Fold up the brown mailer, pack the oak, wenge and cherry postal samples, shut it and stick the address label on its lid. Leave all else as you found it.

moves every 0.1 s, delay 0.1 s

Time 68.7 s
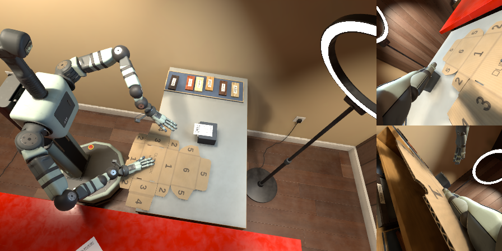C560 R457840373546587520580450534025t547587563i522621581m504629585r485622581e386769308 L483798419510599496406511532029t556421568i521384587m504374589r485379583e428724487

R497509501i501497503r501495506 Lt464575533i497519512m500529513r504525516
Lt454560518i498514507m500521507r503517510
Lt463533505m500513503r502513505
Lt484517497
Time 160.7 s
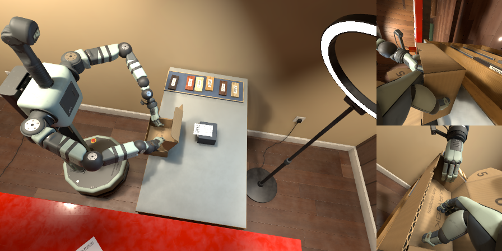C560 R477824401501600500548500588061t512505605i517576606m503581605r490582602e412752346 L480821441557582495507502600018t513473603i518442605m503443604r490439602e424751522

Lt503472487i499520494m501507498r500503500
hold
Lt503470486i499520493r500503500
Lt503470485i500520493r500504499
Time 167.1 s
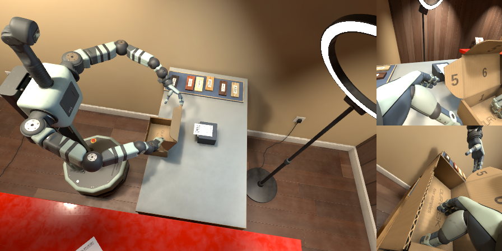C560 R477824400501600501548499588067t513500605i517577606m504582605r490582602e412753346 L501796457490559420401500512081t513511603i517412605m503411606r490410602e419756528

L473495490498499500500
L463490497499498500500
L459491493500497500500
L466492481500493500500i501499500
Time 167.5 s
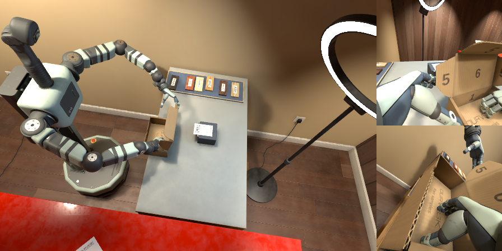C560 R477824400501600501548499588067t513500605i517577606m504582605r490582602e412753346 L489794453492558419400500509081t513511603i517411604m503411606r490410602e411755537

L476493468500489500500e498505501
L488494459500486500500i502500500e512509486
L501496453500484500500i503502501
L513500453500484500500i503503501
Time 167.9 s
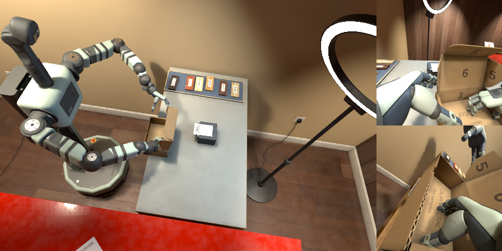C560 R477824400501600501548499588067t513500605i517577606m503582605r490582602e412753346 L481791440507558419400500491081t513511603i517408603m503411606r490410602e415757533

L520505458500485500500
L523509466500488500500i502504501
L523511474501491500500i501503501
L518509483501494500500i499500500
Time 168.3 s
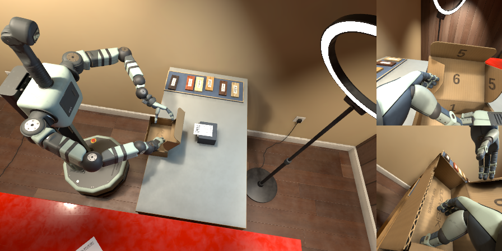C560 R477824400501600501548499588067t513500605i517577606m503582605r490582602e412753346 L489793425523557421404500471081t513511603i519412604m503411605r490410602e425761517

L510505492m501499500
Li499499500
Lr499499499
hold
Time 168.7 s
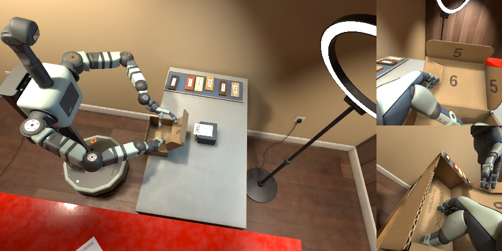C560 R477824400501600501548499588067t513500605i517577606m503582605r490582602e412753346 L493795422527558423405500468081t513511603i518411604m503410606r490411603e426761514

hold
hold
hold
Lr500498500
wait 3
L488493512500504500500r499498500e491500517
R495516496t500509500i500494500m500496501r500488500 L475485525500507500500
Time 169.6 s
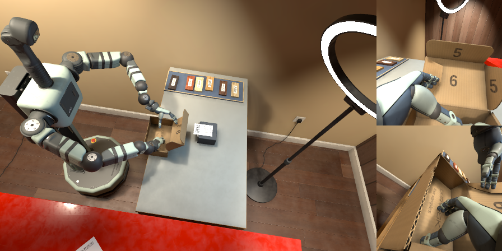C560 R477824400501600501548499588067t513500605i517577606m504582605r490582602e412753346 L492794422526558423405500468081t513511603i518411604m504410606r490410602e425761517

R495508497t500514499i500491499m500494500 L472483535500509500500
R495497497t500520498i500487499m500492500 L476483539502510501500r500501500
R496475498499501502500t501522498i500486500m500491501 L483482544507512502500
R496452499501500501500t501516497i500489499m500492500r500498500 L488481548512515502500t500493502i500502501m500502500r501503500
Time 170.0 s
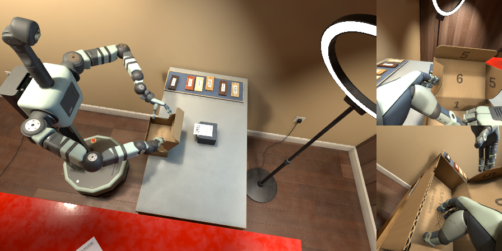C560 R477823400499600499548501588045t513515604i517567605m503577605r490570602e411750345 L482788437515560422402500481081t513511603i518411604m504410606r489409602e415754534

R492448492502495500500t501512498i500490499m500491500r500495500e495475490 L493485550515514501500t500490502i500505501m500505500r501505500
R490465487502492500500t499493501i501500500m500499500r500498500e496484492 L498493542514509500500r500505500e488488514
R495485489t499490502m500498500r500496500e498492496 L501498522i500505500m500504500r500505500
Ri500504501m500496500r500496500e500499502 L501501504502501500500i500505500m500504500r500505500
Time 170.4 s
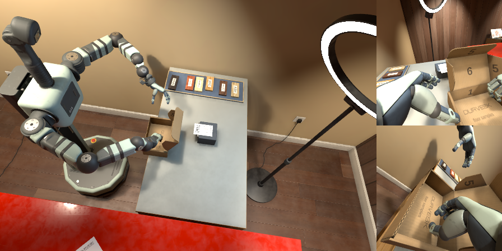C560 R474806397499600501542499591030t513523603i518560605m503570605r490567602e409742340 L480783456503574433400501497073t513502605i518416605m504415605r490415602e408748541

R500500499 Lm500504500r500504500
Rm500495500 Li500501500m499500500
R498499500500500500500t500502500i500498500m499500500 Lt500494501i500503501m500501500
Rt500499500i501500500m500497500 Lt500500499i500500499m500502500r500501500
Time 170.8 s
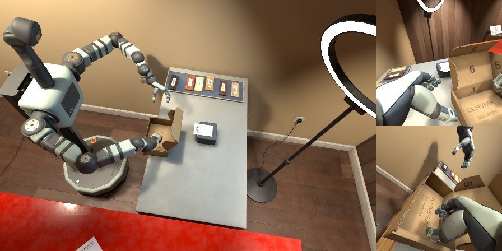C560 R474806397499600502542499591034t513517604i518562605m503565605r490563602e409742340 L480784456503574433400501498069t513501605i518420605m503418605r490419602e408748541

Ri500501500m500498500 Lt500498500i500502500m500501500
Ri500501500 Lt500504499i500498500
R499498500 L499499501t500502500m500501500
R499491500501498498500 L498499505502501500500i500499500
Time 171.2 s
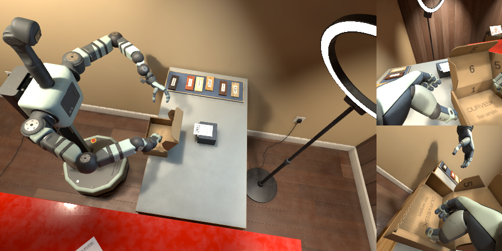C560 R475806397499600501542499591034t512516604i518563605m503563605r490563602e409742341 L480784457503574433400501497067t513500605i518421606m503419605r490420602e408748541

R497489495502493497500 L500500514505502499500
R490499478504484497500 L506504531509503498500
R486512467504479499500 L511509545514503497500
R490519475503486500500 L513511552516503497500
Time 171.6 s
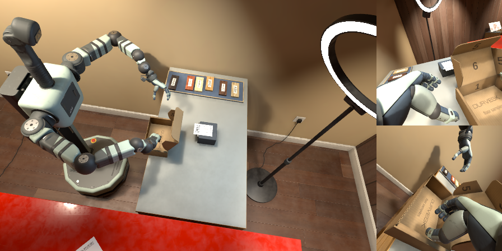C560 R473803394502600504531495595034t512516604i518563605m503563605r490563602e408740338 L481784464502579438400503500068t513501605i518421606m503420605r490420602e406746543

R497520492501495500500 L513511551516503497500
R499521500500499500500 L513511553516503496500
R498517501t500502500i500497500m500498500r500498500 L512512553516503496500e497500502
R498509500t500504500i500495500m500495500r500496500 L512512552516503497500e500502500
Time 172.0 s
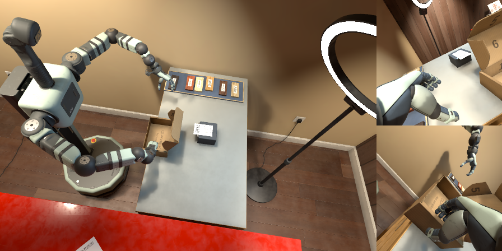C560 R471813387501600507518493598034t512516604i518562605m503563605r490563602e408744338 L488790489504592460401508507068t513501605i518421606m503420605r490420602e401744546

Ri500495500r500496500 L512511551516503497500
Rt500504500i500495500m500495500r500496500 L512511550516503496500
Ri500495500m500495500r500496500 L512511550516503496500
Rt500503500i500495500m500495500r500496500 L513511551516503497500
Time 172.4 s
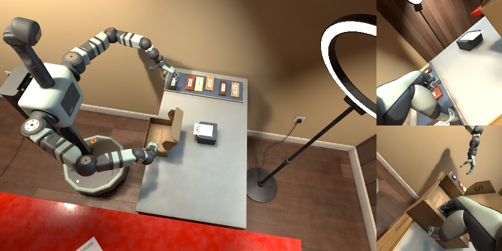C560 R471814387501600507518493598025t513520604i518557605m503558605r490559602e408744339 L494795509507598479401510512068t513501605i518421606m503420605r490420602e401744546

Rt500503500i500495500m500495500r500496500 L511510545515503497500
Rt500503500i500495500m500495500r500496500 L506505525509502498500
Rt500504500i500494500m500495500r500496500 L500501506
Rt500504500i500494500m500495500r500496500
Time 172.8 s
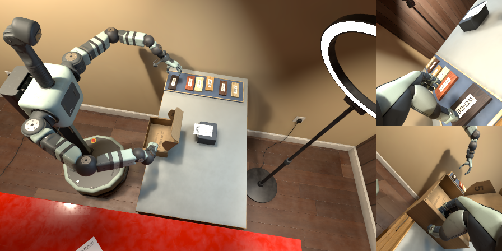C560 R471814388501600507518493598014t513524604i518550606m503551605r490553602e408744339 L499800528510599498402510519068t513501605i518421606m503420605r490420602e402744546

Rt500504500i500494500m500495500r500496500
Rt500504500i500494499m500495500r500496500 L499499499
Rt500502500i500497499m500499500r500495500
R497500499t501509497i499495497m500499498r500492500
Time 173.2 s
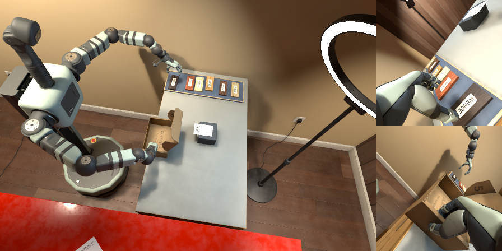C560 R471814387501600507518493598008t513526605i518545606m503547606r490549602e408744339 L498800528510599498402510518068t513501605i518421606m503420605r490420602e402744546

R496499499t502516495i499493497m500497498
Rt502518494i499491497m500496498r500497499
Ri499490497r500496498
Rt501517494i499489496m501496498
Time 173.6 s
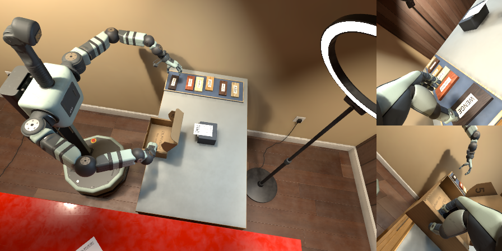C560 R470814387501600507518493598005t513527604i518545606m503546605r489545603e408744338 L498800528510599498402510518068t513501605i518421606m503420605r490420602e402744546

hold
R499499497500502500500
R501499489500507500500
R503499481500512500500
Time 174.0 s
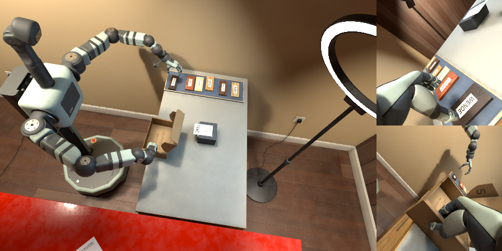C560 R471814387501600507520493598005t513527604i517544606m504545605r489545603e407745336 L499800528510599498402510518068t513501605i518421605m503420605r490420602e402744546

R504500478500514499500
R505500479500514499500
R505499481500514500500e493509491
R506499482500514500500e494507492
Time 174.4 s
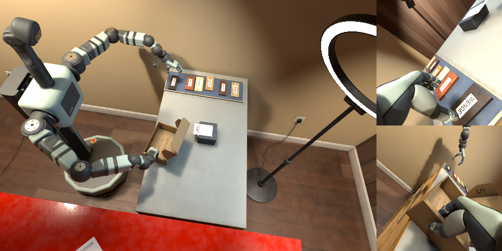C560 R473814378503600506539493592005t513527604i517544606m504545605r489545603e402747331 L498800527510599498402510518068t513501605i518421606m503420605r490420602e402744546

R507500482500515500500m500497499r501495498e494505493
R507499485500515500500
R508499487500515500500
R509499490500516499500
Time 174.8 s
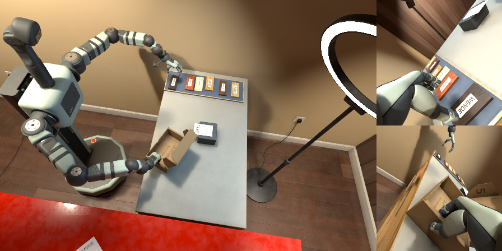C560 R476814371504600506558493581005t513527604i517544606m504545605r489544603e399748328 L498800528510599498402510518068t513501605i518421606m503420605r490420602e402744546

R510500491500516499500
R511500492500516500500
R513499493500516500500
R511499494500514500500
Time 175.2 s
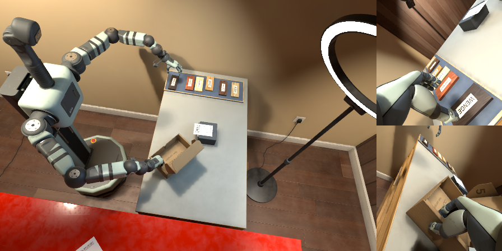C560 R481814368505600505575493566005t513527604i517544606m504545605r489544603e399749327 L498800528510599498402510518068t513501605i518421606m503420605r490420602e402744546

R506499497500508500500
hold
hold
R498499499500500499500t500516494i500491496m500498499 L500519499501500504500
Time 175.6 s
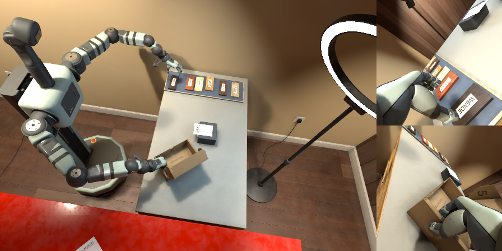C560 R484814367505600504581493558005t513527604i517544606m504545605r489544602e400749328 L498800528510599498402510518068t513501605i518421606m503420605r490420602e402744546

Rt500507498i500496499m500499500r500498499 L501540499502501508500
Rt500499500i499500500m500501500r500501500 L501550499502501508500e521519483
R499496500i499500500e503501502 L501545499501500505500e516519486
R497477500i500501500r500501500 L499534500
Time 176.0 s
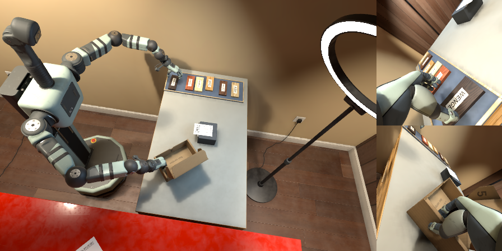C560 R484814366506600504581493557007t513526605i518545606m504545605r489544602e399749328 L499813527502600500402502520068t513501605i518420605m503420605r490420602e408748541

R493456501500502500500i500500499 L498520500i500501500m500501500r500502500
R485446503501509497500t500500499i500500499m500501500r500501500 L497508500t500496500i500505500m500505500r500505500
R476448504502518494500t500496500i500504499m500504500r500504500 Lt500493500i500508500m500508500r500508500
R471452504503523492500t500492500i500512499m500509500r500508500e474490479 Lt500490500i500510500m500510500r500510500
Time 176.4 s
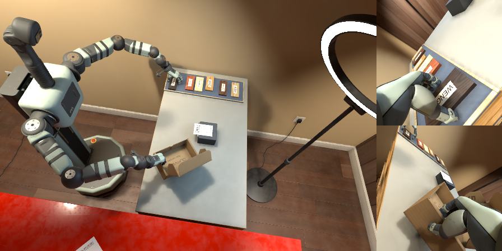C560 R480797368509599505586490550010t513525604i517546606m504547605r489547603e393741321 L499824528500600500402500519063t513499605i518424606m503423605r490423602e409752539

R472452502504523491500t499489500i500515499m500512500r500516499e476492483 Lt500490500i500505500r500505500
R475453494504518488500t499490500i500513500m500513500r501515499 Lt500496500i500500499m500505500r500505500
R479454485504512484500t500491500i500511500m500512500 Lt500498500i500502500m500501500r500501500
R483456476504508482500t500491500i500510500m500511500r501510500 Lt500491499i500506500m500502499r500501500
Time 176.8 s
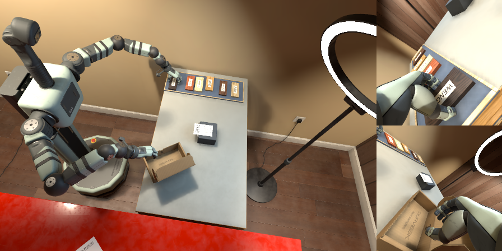C560 R471779368523597505594476524033t513515604i517560605m504559605r489561602e384738315 L499824527500600500402500519052t513494605i518429605m503430606r490430602e410752539

R485455470504506481500t500490500i500510500m500511500r500510500 Lt500483499i500509500m500504499r500502500
R487456468504505480500t500489500i500510500m500511500r500512500 Lt500483498
R488459471504505482500t500491500i500509500m500509500r500509500 Lt500482498i500510499m500507499
R492474481502503488500t500496500
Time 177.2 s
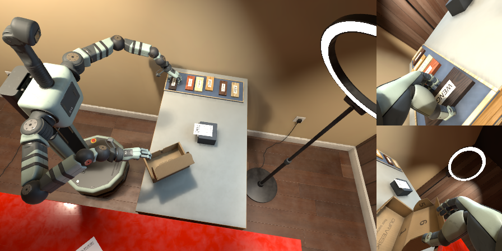C560 R465757355553585507584447511061t513501605i517575605m504575605r490575602e361738306 L499824527500600500402500519050t513493605i518430605m503430605r490430602e410752539

R496490494 Li500511499
Rt500502500 Lr500503500
Rt500501500
hold
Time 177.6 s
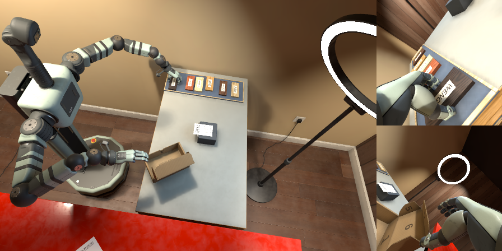C560 R464753352559581506580441509067t512500605i517579605m504578605r490579602e359739306 L499824527500600500402500519050t513493605i518430605m503430605r489430602e410752539

hold
L498498500
R499499499 L497498500
hold
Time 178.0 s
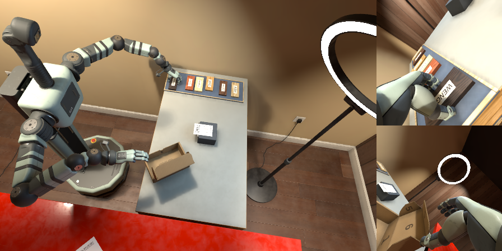C560 R464753352559581506580441509066t512500605i517579605m504578605r490579602e359739306 L499824527500600500402500519050t513493605i518431605m503430605r489430602e409752539

L498498500
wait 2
L499484500
L499468500
L498455498t499482498i499510499
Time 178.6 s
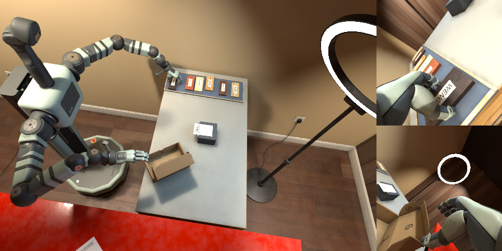C560 R464753352559581506580441509066t512500605i517579605m504578605r490579602e359739306 L499820528500600500402500519050t513493605i518431605m503430605r489430602e408749540

L496452493
L492460481500503499500
L487474466499506499500
L482487454499509499500e496501502
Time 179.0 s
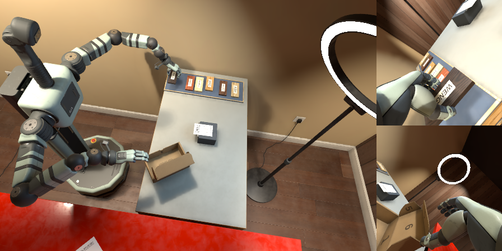C560 R464753351559581506580441509066t512500605i517579605m504578605r490579602e359739306 L496803522501600500402501522050t513493605i517431605m503430605r489430602e406743543

L480494447499510498500
L478499443499510498500
L479498442499509498500
L479498443499509499500
